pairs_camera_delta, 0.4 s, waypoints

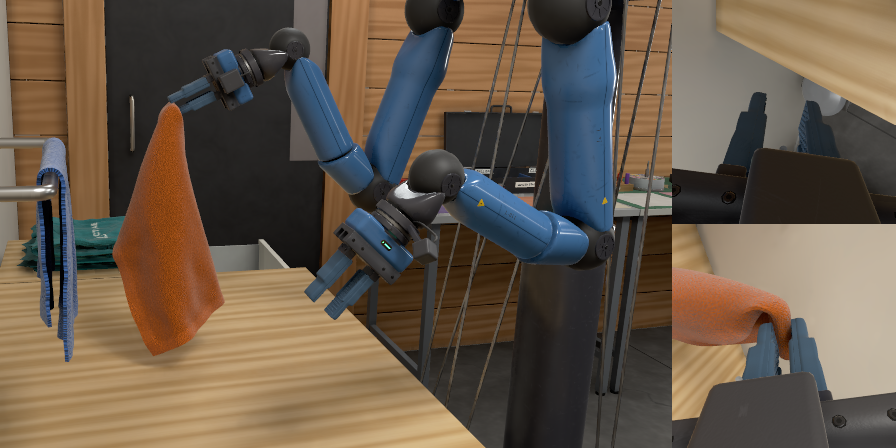R -276 -210 1344, -86 47 -19, -39 -85 -35, 13. L -15 101 1025, -67 74 -5, 66 63 40, 29. Base. Camera 1384, 4 -97 -23

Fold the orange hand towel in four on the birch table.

R: position x=+0 y=+0 z=+0 rotation rx=+0.2 ry=-0.5 rz=-0.4 grip=-6 | L: position x=-1 y=+0 z=+0 | base forward=+0 left=-9 turn_left=+0.0
